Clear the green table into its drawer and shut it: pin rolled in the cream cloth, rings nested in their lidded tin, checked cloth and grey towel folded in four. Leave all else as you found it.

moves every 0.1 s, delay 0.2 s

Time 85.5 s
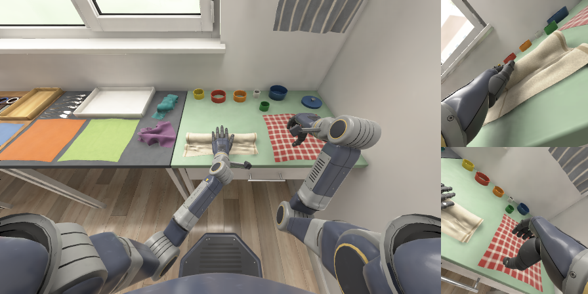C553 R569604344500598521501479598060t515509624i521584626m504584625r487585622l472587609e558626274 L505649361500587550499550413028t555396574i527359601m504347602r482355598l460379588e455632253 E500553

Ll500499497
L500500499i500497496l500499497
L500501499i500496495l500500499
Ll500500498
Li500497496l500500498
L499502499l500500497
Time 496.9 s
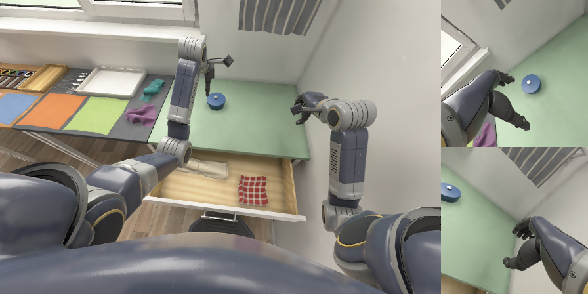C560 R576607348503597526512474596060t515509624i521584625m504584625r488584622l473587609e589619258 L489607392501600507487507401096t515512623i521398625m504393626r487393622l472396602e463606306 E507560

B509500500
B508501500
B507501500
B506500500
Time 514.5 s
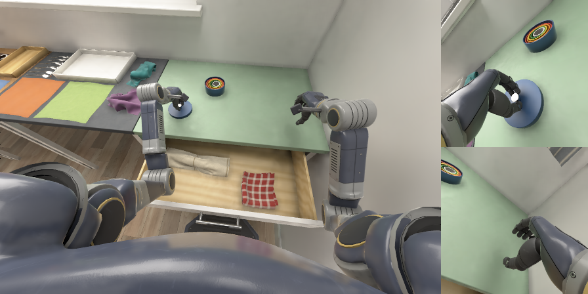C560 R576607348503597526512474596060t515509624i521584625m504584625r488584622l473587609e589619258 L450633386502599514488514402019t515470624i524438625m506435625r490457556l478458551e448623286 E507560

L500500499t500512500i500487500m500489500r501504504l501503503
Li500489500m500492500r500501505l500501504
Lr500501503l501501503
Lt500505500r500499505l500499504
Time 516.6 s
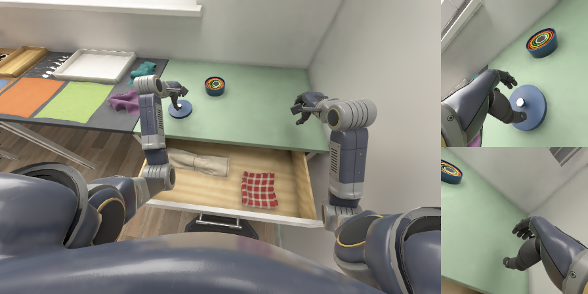C560 R576607348503597526512474596060t515509624i521584625m504584625r488584622l473587609e589619258 L453624388502599514488514402070t515496625i524411625m506411625r490460566l479461559e449619292 E507560

L527492521501501500500t500505500i500495500m500495500
L528492522
L527493521501500500500t500504500i499495500m500495500
L527493521t500503500
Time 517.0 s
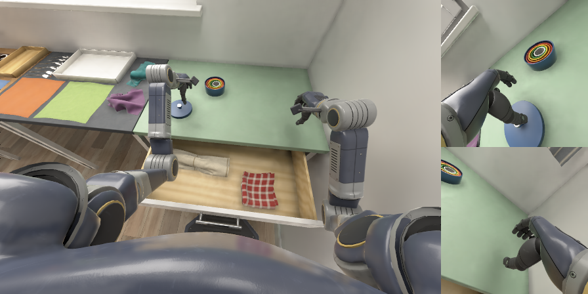C560 R576607348503597526512474596060t515509624i521584625m504584625r488584622l473587609e589619258 L462622396502599514487514402080t515501625i524406625m506406626r490460566l479461559e452615297 E507560

L528493521502500500500t500504500i500496500m500495500
L527492521
L527493521t500504499i500496500m500495500
L527493522
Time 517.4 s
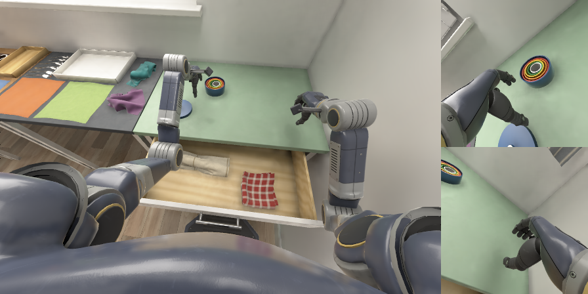C560 R576607348503597526512474596060t515509624i521584625m504584625r488584622l473587609e589619258 L476619407502599515487515402092t515507625i524400625m506400626r490460566l479461559e457607306 E507560

L527493521501500499500t500505499i500496499m500496500
L527492521502500499500
L520494516
L510496506501500500500
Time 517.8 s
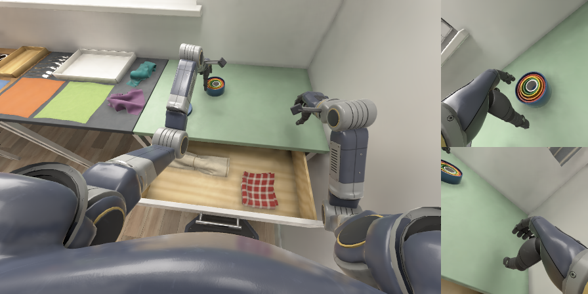C560 R576607348503597526512474596060t515509624i521584625m504584625r488584622l473587609e589619258 L488616416502599516487516402096t515511623i524395625m507395626r490460566l479461559e463596313 E507560

hold
hold
L498500499
Li500499499m500499499
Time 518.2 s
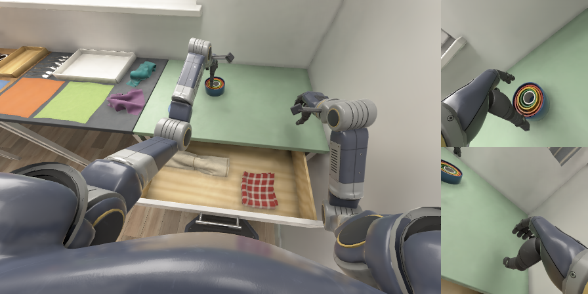C560 R576607348503597526512474596060t515509624i521584625m504584625r488584622l473587609e589619258 L492615419502599517487517402096t515513623i524394624m507394626r490460566l479461559e464594315 E507560

Lt501506497i499492496m499495497r500501505l500500501
Lt501515492i498484491m499487492r498491529l501500515
Lt501520487i498477484m498483489r495457547l497479541
Lt500517487i498481486m498483488r494419535l492437539
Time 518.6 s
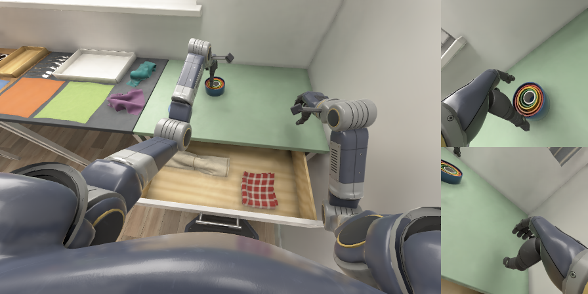C560 R576607348503597526512474596060t515509624i521584625m504584625r488584622l473587609e589619258 L492615420502599517487517402096t515514622i523395624m506393624r490460567l478461560e464594315 E507560

Lt500511491i499488489m499488490r496420508l490417508
Lt497504496i500495495m499493494r502451491l493440487
Lt499502498r503482491l499475484
Lt499500499l500491491
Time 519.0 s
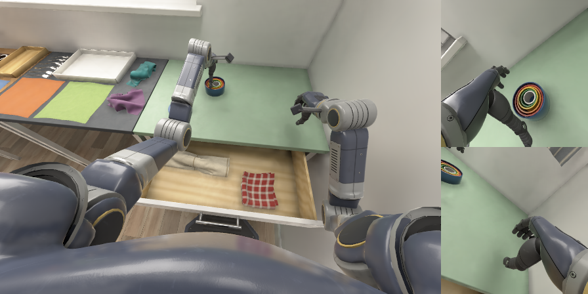C560 R576607348503597526512474596060t515509624i521584625m504584625r488584622l473587609e589619258 L492615420502599517487517402096t515536608i521370608m504372610r484379610l470391598e464594315 E507560

L500503500t501499501i500501501m500500501r501499499l501495495
L502509503499500500500t501499501m500501501
L503514504498500500500t501499501i500503502m500501500r500501501l501500500
L503515505498499500500i500502501m500501501
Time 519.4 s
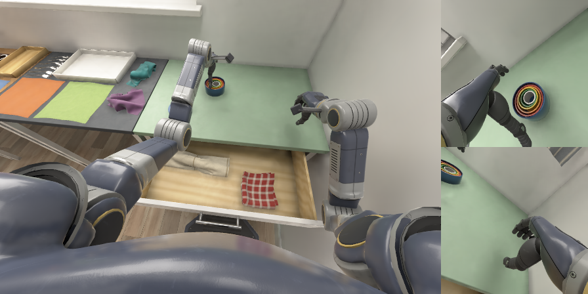C560 R576607348503597526512474596060t515509624i521584625m504584625r488584622l473587609e589619258 L492616420502599517487517402096t515535607i521370608m504370609r487370605l470376585e464593315 E507560

L502514504t500498501i500503502r500502502l500501502
L502513503499500500500t500495503i500504502m500502501
L501513502t500499500i500501500m500501500r500502502l500501502
L500512501499500500500t500497502i500502501m500502500
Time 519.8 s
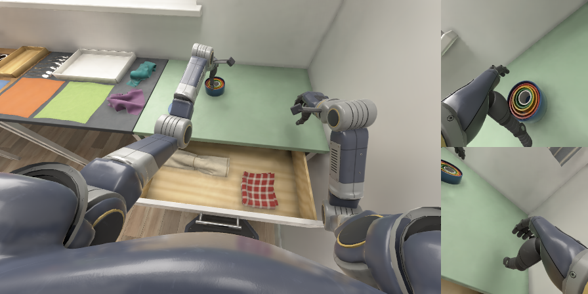C560 R576607348503597526512474596060t515509624i521584625m504584625r488584622l473587609e589619258 L494623422502599514488514402096t515534608i521373610m504371610r487372606l470377586e465591316 E507560

L499513499t500501501i500498499m500499500r500502502l501501502
L500512499t500499501i500500501m500500501
L500512499t500501500i500501501m500502502r500502501l501501501
L499512499t500499500i500501500m500501500r500501501
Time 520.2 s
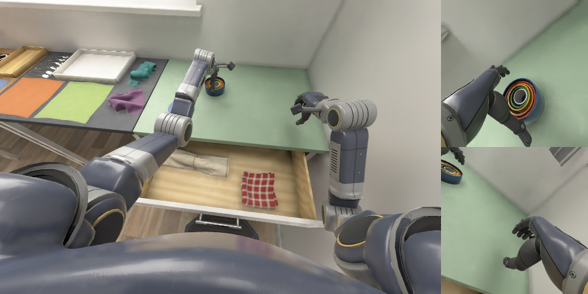C560 R576607348503597526512474596060t515509624i521584625m504584625r488584622l473587609e589619258 L494628423502599512488512402096t515531610i521375611m504373610r487373608l470379588e465590317 E507560

L499509499t500495503i500502501m500501500
L499504499t500499501i500499500
Lt500497502i500501501m500501501
Lt500494504i500504503m500503502
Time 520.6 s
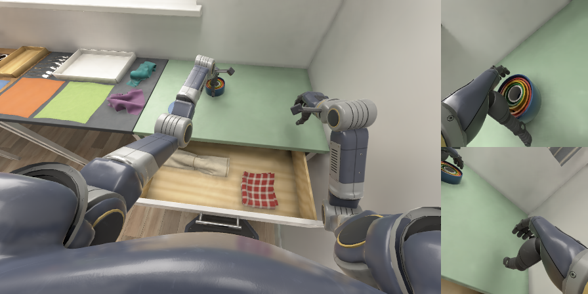C560 R576607348503597526512474596060t515509624i521584625m504584625r488584622l473587609e589619258 L494633423502599512488512402096t515529612i521376611m504374611r488375610l471380589e465591316 E507560

Lt500491505i500506503m500503502
Lm500503502
L499499498t500506497i500498499m500498500r500504503l501503503
Lt500510495i500495498m500499500r500500499l500500499
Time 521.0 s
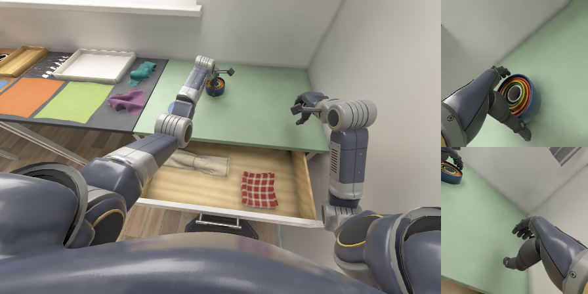C560 R576607348503597526512474596060t515509624i521584625m504584625r488584622l473587609e589619258 L494633423502599512488513402096t515524615i521379614m504376612r488375610l471380589e465591316 E507560

Li500496498m500499500r500499499l500499499
Lt500504498
hold
Lt500499500
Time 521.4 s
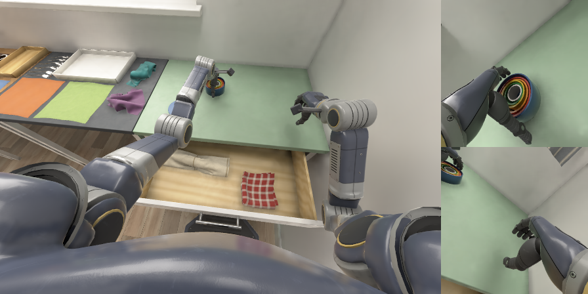C560 R576607348503597526512474596060t515509624i521584625m504584625r488584622l473587609e589619258 L494633423502599512488513402096t515531612i521376612m504375613r487375610l471380589e465591316 E507560

Lt500495503i500503503m500504503r500504503l501504504
Li500504503m500505504r500505504l501505505
Li500505504r500505504
Lt500498502i500505504m500505504r500505504l500505504
Lt500498501i500505503m500505503r500505504l500505504
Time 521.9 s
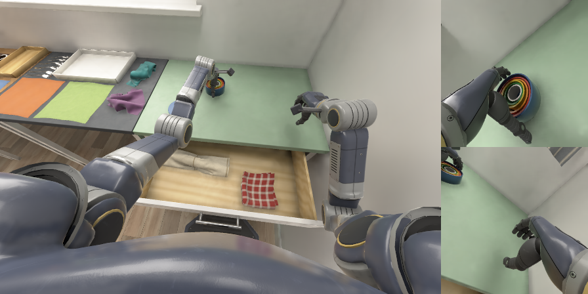C560 R576607348503597526512474596060t515509624i521584625m504584625r488584622l473587609e589619258 L494633423502599512488513402096t515527614i521379615m504379616r488379613l472383593e465591316 E507560

Lt500498501i500506504m500505504r500505504l500505504
Lt500497501i500501500m500505503r500506503l500505504
L499499498t500496502m500505503r500507503l500505504
Lt500496503m500506503r500506503l500505503
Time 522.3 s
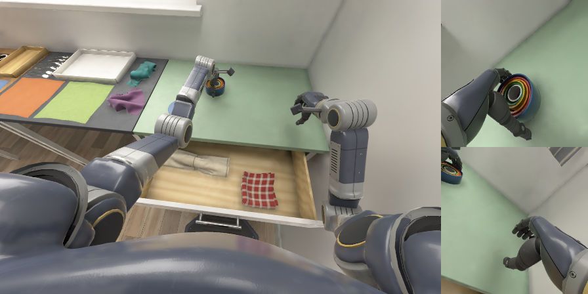C560 R576607348503597526512474596060t515509624i521584625m504584625r488584622l473587609e589619258 L494633423502599513488513402096t515525616i521384618m504384620r488384617l472389597e465591316 E507560

Lt500496503m501500500r500504503l500506504
Lt500496502i500499499m500499499r500504502
Lt500494503r500505501l500502501
Lt500494503i500499499r500501500l500502501
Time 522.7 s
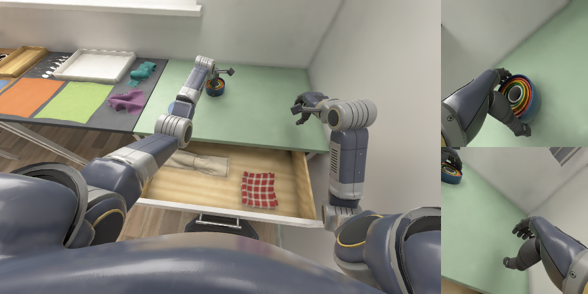C560 R576607348503597526512474596060t515509624i521584625m504584625r488584622l473587609e589619258 L494633423502599513488513402096t515520619i521384617m504388623r488391621l472395602e465591316 E507560

Li500498499l500504502
L499499499t500495501i500501500m500502500r500496498l500492495
Lt500483503i500507503m500505501
Lt500472504i500512505m500509502
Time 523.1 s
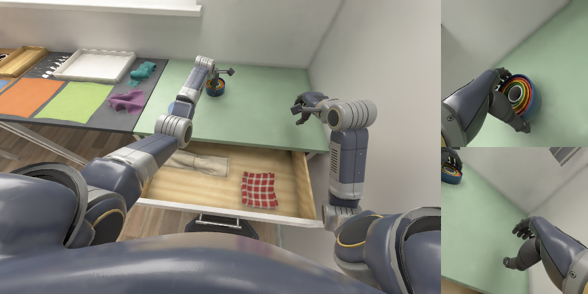C560 R576607348503597526512474596060t515509624i521584625m504584625r488584622l473587609e589619258 L494633423502599512488513402096t515516622i521382616m504387621r487392621l472402606e465591316 E507560

Lt500472503i500512505m500510502r500503501
Li499512504m500512502r500503501
Li499513504m500513502l499499499
hold
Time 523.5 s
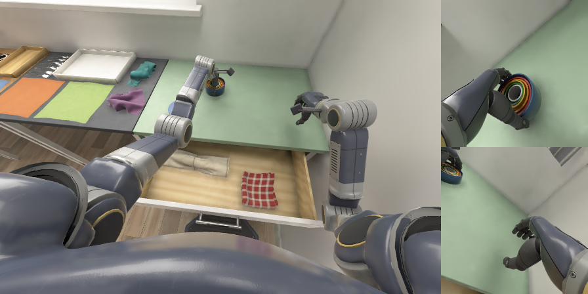C560 R576607348503597526512474596060t515509624i521584625m504584625r488584622l473587609e589619258 L494633423502599512488513402096t516508623i521385618m504387621r487390620l472393601e465591316 E507560

Li499512504
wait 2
L499497498
L499494497
L499492497500500500500
L499491497
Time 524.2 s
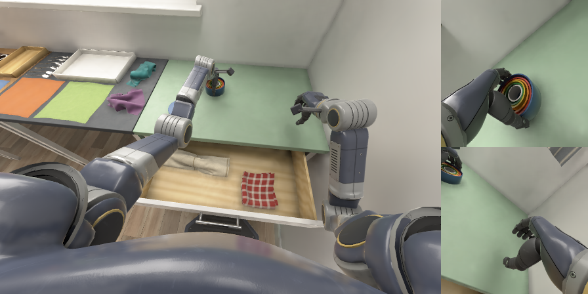C560 R576607348503597526512474596060t515509624i521584625m504584625r488584622l473587609e589619258 L494633423502599512488512402096t516508623i521386618m503388622r487391620l472395602e465591316 E507560

L499492498
L499492498
hold
Lt498475502m501513502r501503501
